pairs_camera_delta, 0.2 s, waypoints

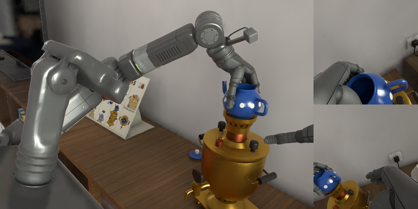R 258 60 516, -39 12 91, 92 -5 39, 96, tips 15 -12 123, 21 106 124, 4 106 125, -13 107 122, -28 104 102. L 238 -12 754, 11 97 19, -77 21 -60, 96, tips 15 14 122, 21 -98 125, 4 -99 126, -12 -94 122, -27 -93 108. Camera 652, 4 -92 -39

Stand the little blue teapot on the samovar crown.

R: position x=+0 y=+0 z=+0 | L: position x=+0 y=+0 z=+0 rotation rx=+0.0 ry=+0.0 rz=+0.1 grip=-13 thumb thumb_x=-1 thumb_y=-4 thumb_z=+0 index index_x=+0 index_y=+6 index_z=+0 middle middle_x=+1 middle_y=+4 middle_z=+0 ring ring_x=+0 ring_y=+1 ring_z=+0 little little_x=+0 little_y=+0 little_z=+0
